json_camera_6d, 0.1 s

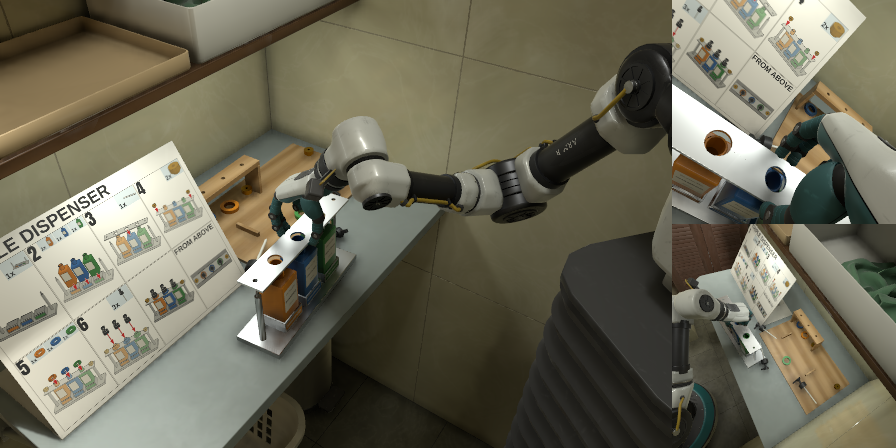R -65 16 1010, -1 80 61, -88 -30 38, 45, tips 15 16 125, 23 77 125, 6 77 126, -10 43 56, -22 42 50. Base. Camera 808, 0 -77 -63
{"arm": {"position": [-0.065, 0.016, 1.010], "rotation": [-0.481, 0.529, -0.699, -0.877, -0.297, 0.378], "gripper": 0.045, "thumb": [0.015, 0.016, 0.125], "index": [0.023, 0.077, 0.125], "middle": [0.006, 0.077, 0.126], "ring": [-0.010, 0.043, 0.056], "little": [-0.022, 0.042, 0.050]}, "base": [0.000, 0.000, 0.000]}

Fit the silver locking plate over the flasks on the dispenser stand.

{"arm": {"position": [-0.066, 0.015, 1.009], "rotation": [-0.474, 0.540, -0.696, -0.881, -0.289, 0.375], "gripper": 0.030, "thumb": [0.016, 0.032, 0.122], "index": [0.023, 0.068, 0.124], "middle": [0.006, 0.070, 0.124], "ring": [-0.010, 0.044, 0.055], "little": [-0.021, 0.041, 0.051]}, "base": [0.000, 0.000, 0.000]}
